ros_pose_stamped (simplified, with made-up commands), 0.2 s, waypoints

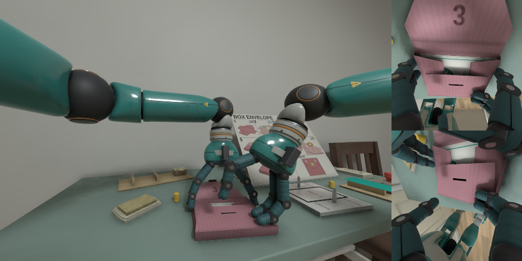R 458 -33 51, -13 54 -83, 23 -80 -55, 66, tips 0 -42 142, 12 41 143, -12 40 143. L 528 1 19, -20 -2 -98, 24 -97 -2, 126, tips 0 80 142, 12 -79 143, -12 -78 143. Base. Head 9 0. Camera 185 14 192, 99 15 0, 15 -99 0
right_pose: {position: {x: 0.4580, y: -0.0330, z: 0.0510}, orientation: {x: -0.949, y: -0.128, z: 0.029, w: 0.287}}
right_gripper: {position: 0.0658}
right_thumb: {thumb_x: 0.0000, thumb_y: -0.0424, thumb_z: 0.1421}
right_index: {index_x: 0.0115, index_y: 0.0413, index_z: 0.1431}
right_middle: {middle_x: -0.0115, middle_y: 0.0397, middle_z: 0.1430}
left_pose: {position: {x: 0.5280, y: 0.0007, z: 0.0187}, orientation: {x: 0.988, y: 0.120, z: -0.101, w: 0.000}}
left_gripper: {position: 0.1261}
left_thumb: {thumb_x: 0.0000, thumb_y: 0.0795, thumb_z: 0.1423}
left_index: {index_x: 0.0115, index_y: -0.0791, index_z: 0.1432}
left_middle: {middle_x: -0.0115, middle_y: -0.0779, middle_z: 0.1434}
base: {forward: 0.0000, left: 0.0000, turn_left: 0.000}
head: {pan: 0.155, tilt: 0.001}

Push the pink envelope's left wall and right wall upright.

right_pose: {position: {x: 0.4575, y: -0.0324, z: 0.0449}, orientation: {x: -0.947, y: -0.127, z: 0.032, w: 0.292}}
right_gripper: {position: 0.0736}
right_thumb: {thumb_x: 0.0000, thumb_y: -0.0426, thumb_z: 0.1421}
right_index: {index_x: 0.0115, index_y: 0.0479, index_z: 0.1434}
right_middle: {middle_x: -0.0115, middle_y: 0.0486, middle_z: 0.1439}
left_pose: {position: {x: 0.5290, y: 0.0008, z: 0.0188}, orientation: {x: 0.988, y: 0.120, z: -0.103, w: -0.001}}
left_gripper: {position: 0.0991}
left_thumb: {thumb_x: 0.0000, thumb_y: 0.0558, thumb_z: 0.1488}
left_index: {index_x: 0.0115, index_y: -0.0587, index_z: 0.1497}
left_middle: {middle_x: -0.0115, middle_y: -0.0599, middle_z: 0.1488}
base: {forward: 0.0003, left: 0.0003, turn_left: 0.000}
head: {pan: 0.153, tilt: 0.002}
